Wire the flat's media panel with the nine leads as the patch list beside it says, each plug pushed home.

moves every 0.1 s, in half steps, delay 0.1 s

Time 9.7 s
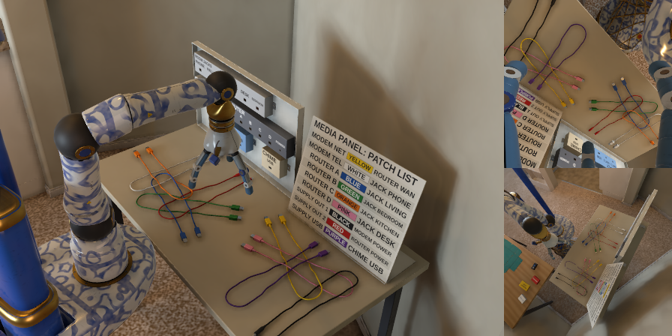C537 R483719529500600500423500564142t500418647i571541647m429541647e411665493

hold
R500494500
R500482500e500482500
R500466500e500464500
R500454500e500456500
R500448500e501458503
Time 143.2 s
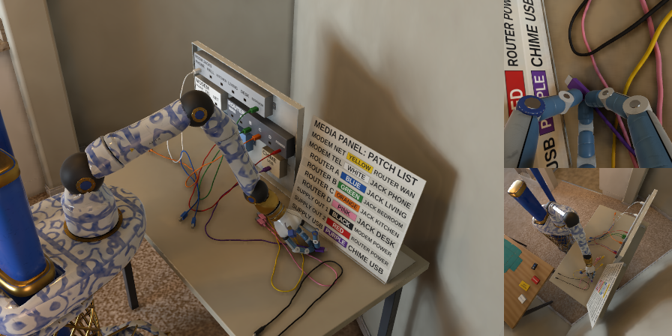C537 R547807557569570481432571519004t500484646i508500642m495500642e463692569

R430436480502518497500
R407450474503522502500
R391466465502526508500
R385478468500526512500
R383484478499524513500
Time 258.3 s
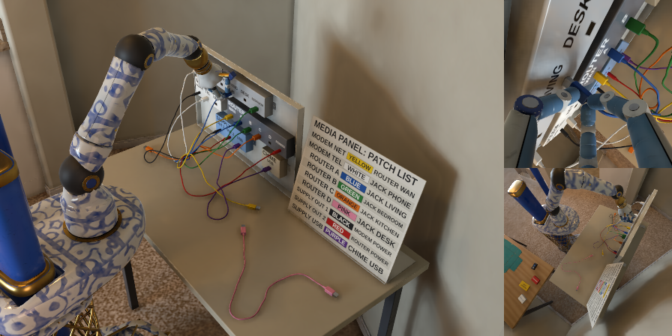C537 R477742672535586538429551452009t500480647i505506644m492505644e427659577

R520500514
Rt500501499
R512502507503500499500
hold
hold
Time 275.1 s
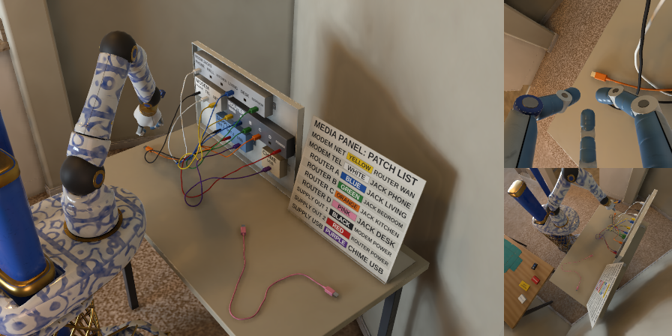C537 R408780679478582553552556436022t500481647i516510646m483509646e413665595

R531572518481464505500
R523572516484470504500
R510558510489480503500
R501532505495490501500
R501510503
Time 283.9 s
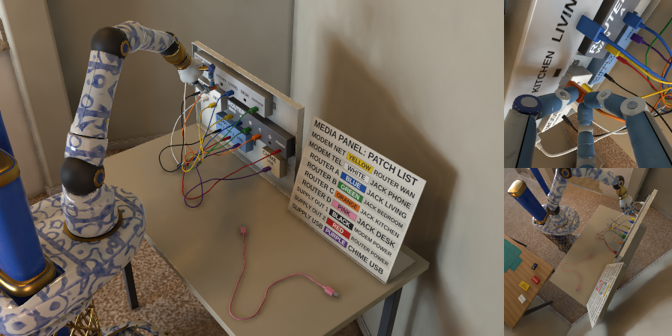C537 R463742682545583534434556450007t500479648i506500642m493500642e409659590

R499498509479508485500
R499498506479508485500
R501500503487504490500
hold
hold
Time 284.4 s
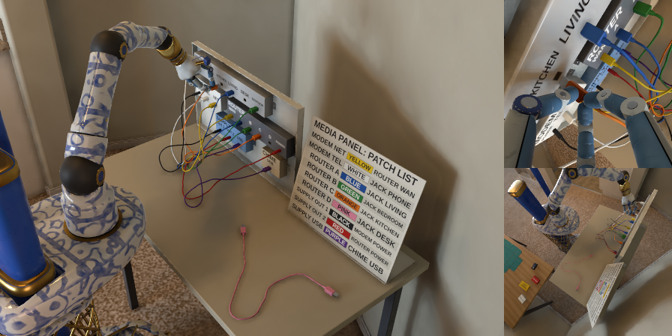C537 R463742684555582519437555445007t500479648i506500642m493500642e406665598

hold
R500498500498500499500
R502498501
R502498504
R504500505502500501500
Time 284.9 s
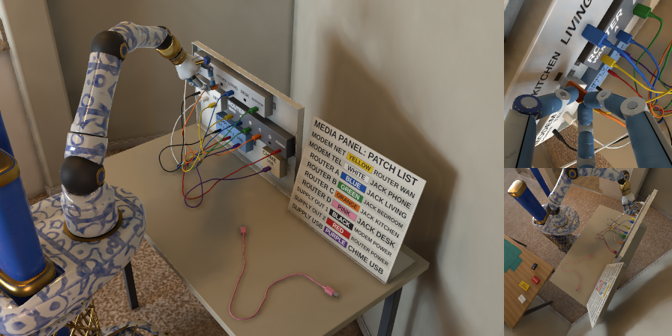C537 R464742684555581518437555445007t500479648i506500642m493500642e406666598

R507500504
R509498505
R508498507
R509498508
R512496507t500503499
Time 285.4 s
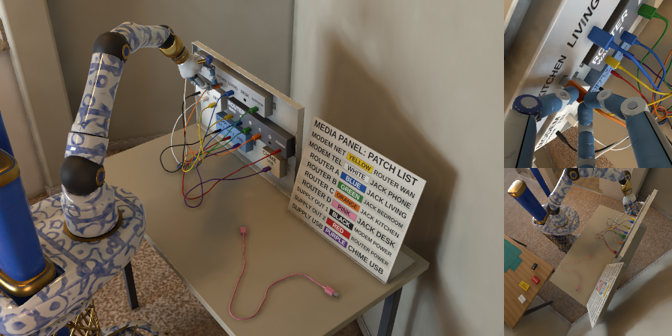C537 R465742685555582519437555445007t500479647i507500642m493500643e407667599

R516496509t500504498
R516496512t500503499i486496491
R516496512t500501500i486495491m513495492
R519498511t500499500m513493491
R519498511i487491490
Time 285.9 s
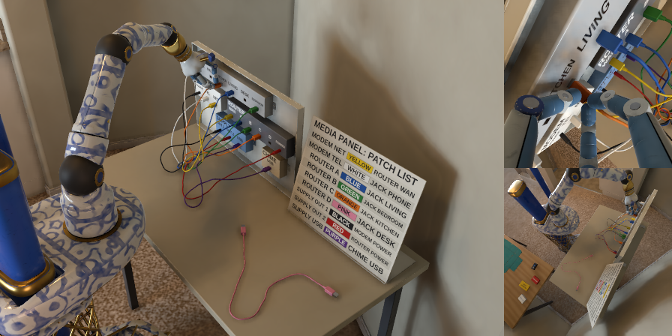C537 R467741687554582518437554445007t500482646i507505643m494505643e408669601

hold
hold
hold
Rt500500501i506504500m494504500
hold
Ri507503499m493503499
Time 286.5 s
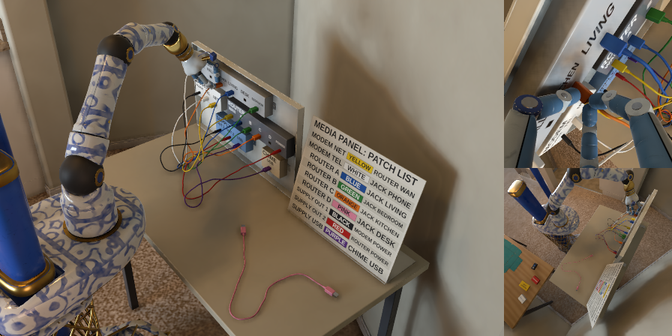C537 R468741688554582518437554445011t500481647i508507643m493508643e409670601

Ri508501499m491500499
Ri508502500m490500501
Ri506503501m488503502
Rt500499499i502502501m496503502
Ri499500501m501502502
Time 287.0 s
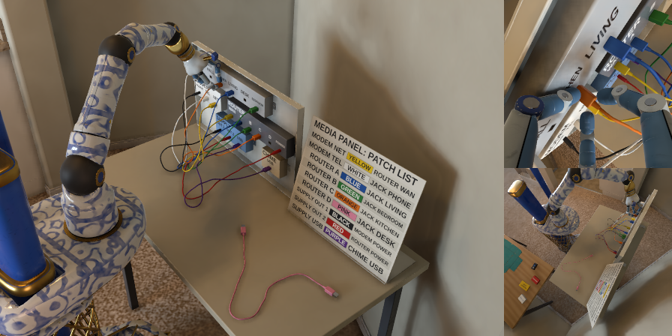C537 R469741689555582519437555445025t500481647i518511643m480510643e409670602

hold
Rt500499500
Rt500499501
Rt500500502
R498496499
R482474494499496497500
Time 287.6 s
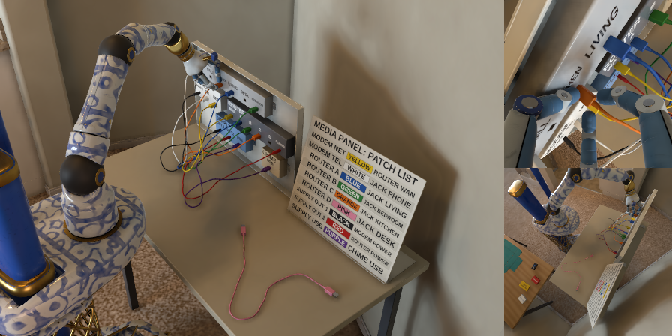C537 R469741688555581519437555445024t500480647i517510643m483511645e409670602

R464454482499492495500t500500499i500500502m501499501
R454450452495490488500t500500499
R453460422491490483500i500499502
R456480400488486484500
R465498385488480484500i499499501m500499501
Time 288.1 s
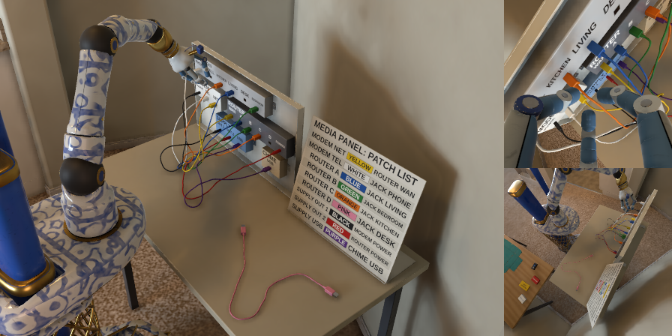C537 R459730676561576521448558438023t500481647i517510646m483511646e401658591

R481512381493476489500
R493526380499472495500
R509542385506468506500
R520554394510466515500
R522550418507472516500
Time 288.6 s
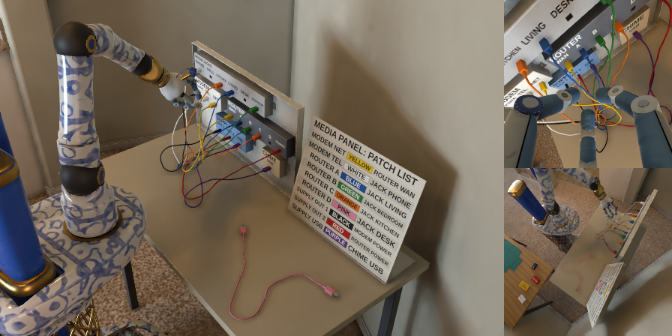C537 R457737645557573537469561427022t500481647i516509646m483510647e396644563

R520540445502482513500
R520536458501486510500
R519534460501486510500
R518532462499488509500e522502494
R515528470497492505500e531502490
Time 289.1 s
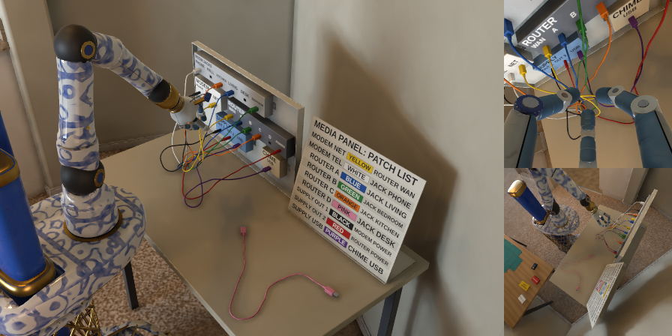C537 R462747631541577548476561424022t500481647i516509646m483510647e398643554

R515524474498494503500e532504489
R515522474498494503500e529504489
R513522473498492503500e528502491
R513524473498492503500e527504493
R513524473498492503500
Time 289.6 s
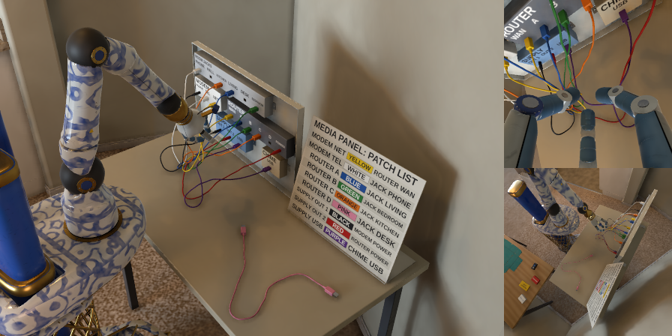C537 R465754624535580549479558421022t500481647i516509646m483510647e406643552

R522536455494490503500
R534556430491484504500
R542566411491482504500
R541564406492484502500
R541562401496486502500
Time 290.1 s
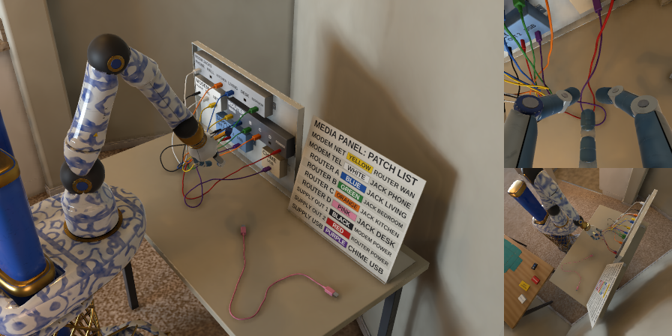C537 R473767606526584548488552416022t500481647i516509646m483510647e418646550

R543558402501488503500
R547554400507488504500
R550552402512488507500
R554552402516486509500
R555554405518486508500
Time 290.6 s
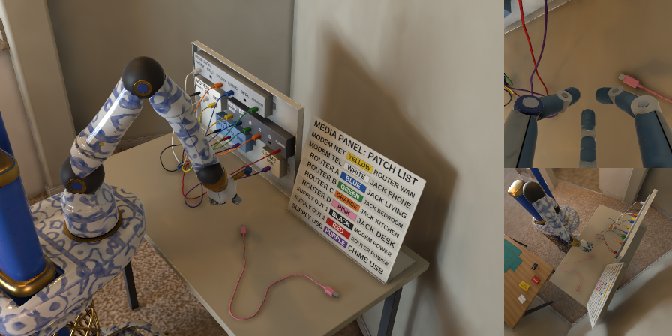C537 R485783579515581556497557418022t500481647i516509646m483510647e439656541

R550556414518488508500
R544554428516490509500
R530554457511490509500
R517554487508490507500
R508538502505494503500
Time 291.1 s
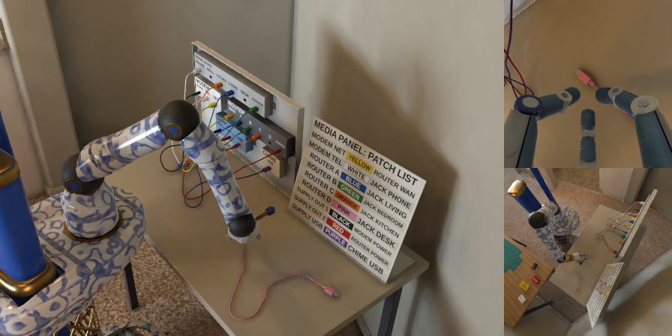C537 R495798562501573568500568427022t500481647i516509646m483510647e458677528

R502516504502498501500
hold
hold
R500498500
hold
hold
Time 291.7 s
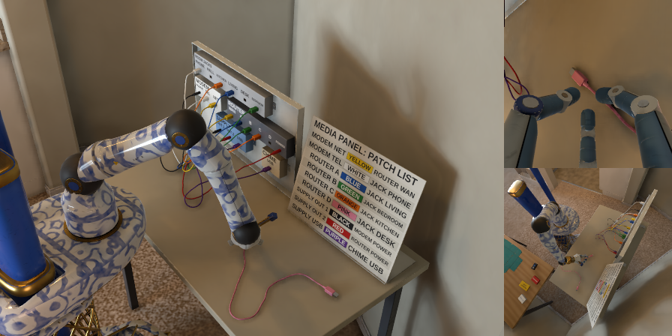C537 R496801562499572569501569428022t500481647i516509646m483510647e462683527

R502498501
hold
R500498500
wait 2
Ri497498500m503498500
hold
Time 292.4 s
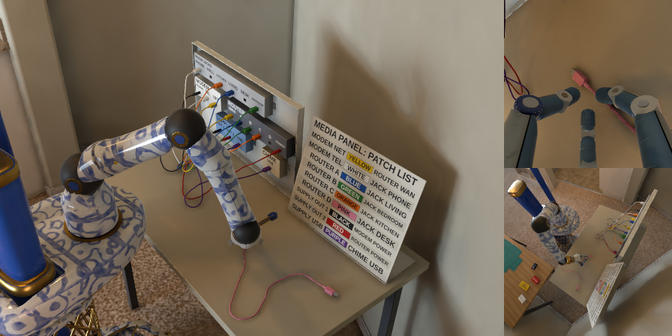C537 R496801562499572569501569428022t500481647i516509646m483510647e462682527

Rm503498500
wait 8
R500500500
hold
hold
R495512525500498500500
R491524548
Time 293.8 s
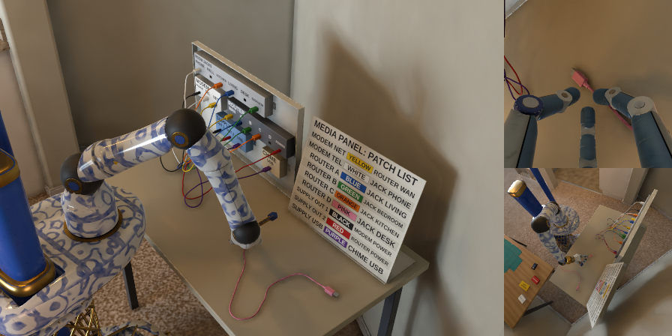C537 R496801562499572569501569428017t500481647i513508646m486508647e462682527

R491532548500498500500
R493534533500498500500
R497530517
R499522509
R500512504
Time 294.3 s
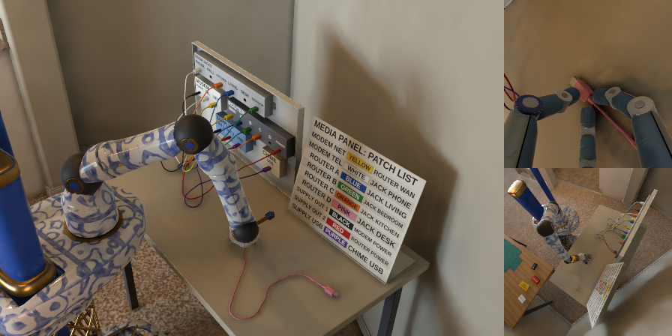C537 R494810572497572569502570428017t500481647i513507646m487507647e466688530

R500506500i500502501
Ri501504502m499505501
Ri502507503m499508502
Ri490499499m510500498
Ri485495492m515496492
hold
Ri491499494m509498495
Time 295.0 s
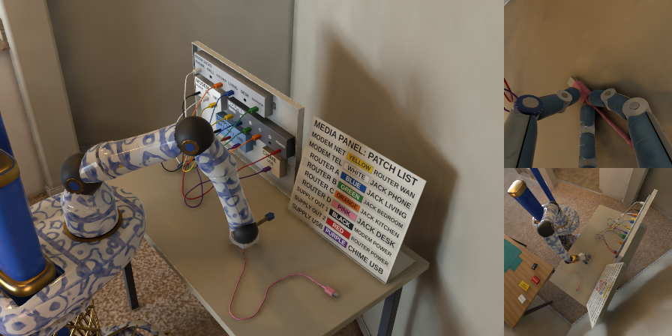C537 R494811572498572569502569428009t500481647i508504645m491504645e466689530

Ri491501496m508500496
Rm508501497
Ri491501496
hold
hold
hold
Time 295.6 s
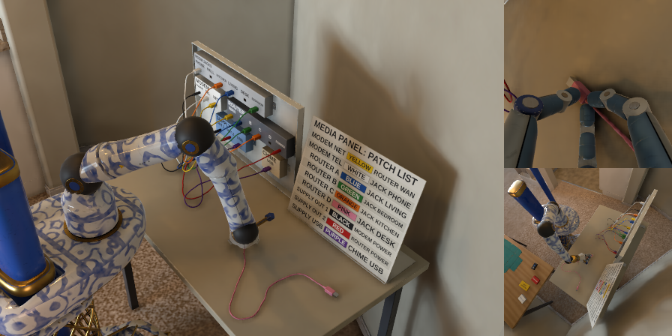C537 R494811572497572569502569428009t500481647i508503644m492504644e466690530

Ri486494491m514493491
hold
Rm513494491
Ri487498493m513498493
hold
Rt500501499
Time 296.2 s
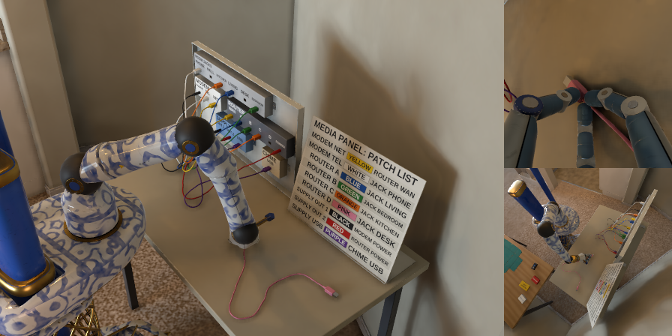C537 R494811572497572569502569428008t500481647i508500643m492500643e466690530

hold
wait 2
R501470498500502500500
R503436495500504500500
R504412489500504500500
R507402488500506500500
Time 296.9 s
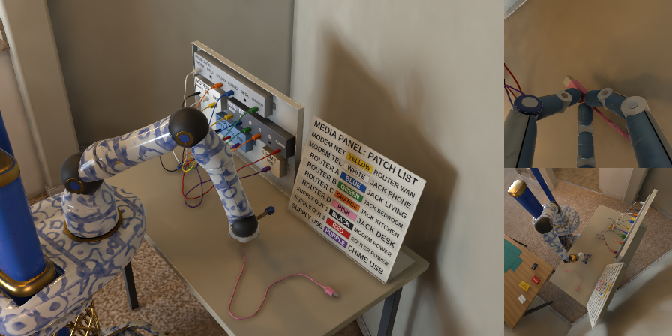C537 R495802571499572569501569428007t500481646i508500643m492500643e463684530

R510392499500512500500
R510390515500518500500
R509398540499528502500
R508406562499538502500
R507420583499544502500
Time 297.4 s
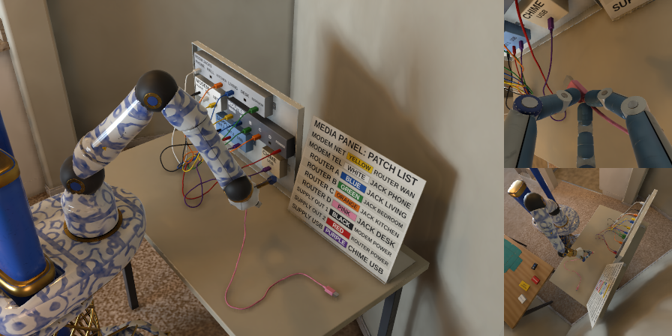C537 R498773576512573567487568428007t500481646i508500643m492500643e446662536

R507434596500548500500
R502456605500550500500
R494474610500550500500
R490492612500546500500
R489508607500540500500
